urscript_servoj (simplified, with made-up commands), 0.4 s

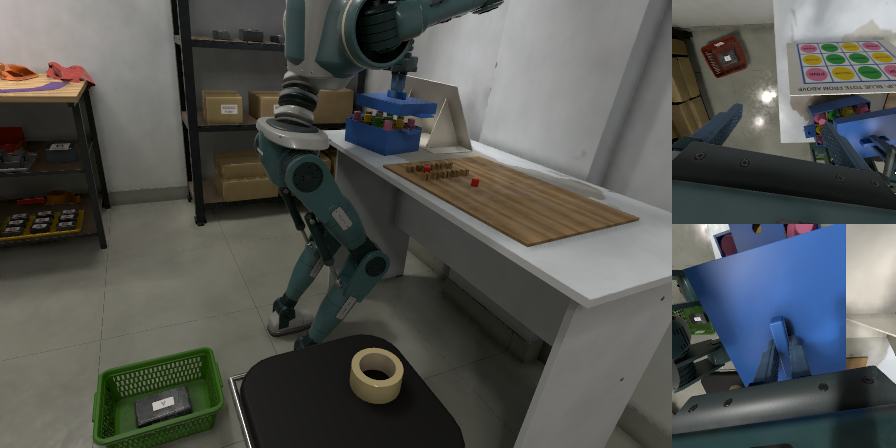R joints 110 2 -103 108 -73 73 0, 308 63 940, -1 -1 -100, 98 19 -1, 16. L joints 136 51 -125 83 -64 96 10, 482 351 1108, 1 0 -100, -26 -97 0, 110. Torso joints 355. Base. Camera -477 -1136 1119, 40 81 -43, 91 -41 7
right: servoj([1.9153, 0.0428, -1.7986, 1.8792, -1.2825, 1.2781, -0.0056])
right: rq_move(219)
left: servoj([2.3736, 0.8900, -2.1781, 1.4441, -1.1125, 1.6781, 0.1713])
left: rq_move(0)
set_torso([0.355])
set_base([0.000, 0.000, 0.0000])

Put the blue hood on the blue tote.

right: servoj([1.8964, -0.1157, -1.7744, 1.7102, -1.2630, 1.2883, -0.0295])
right: rq_move(238)
set_base([0.000, 0.000, 0.0001])
